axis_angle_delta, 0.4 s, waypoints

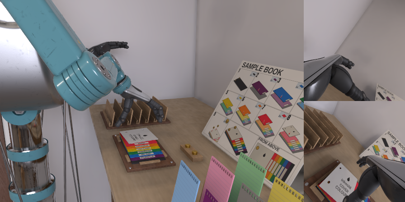R 356 -73 76, 0 0 -100, 99 12 0, 96, tips 15 -26 115, 22 120 116, 4 119 118. L 347 293 286, 54 -84 -6, -80 -49 -34, 96, tips 15 12 123, 21 -106 124, 4 -106 125. Base. Camera 151 -943 384, 27 93 -25, 96 -28 -1

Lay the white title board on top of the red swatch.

right position: -0.2 1.8 -2.6; thumb: 0.0 0.7 0.4; index: 0.0 -0.8 0.5; middle: 0.0 -0.7 0.4
left position: 0.0 0.0 0.0
base: -0.1 0.0 0.0
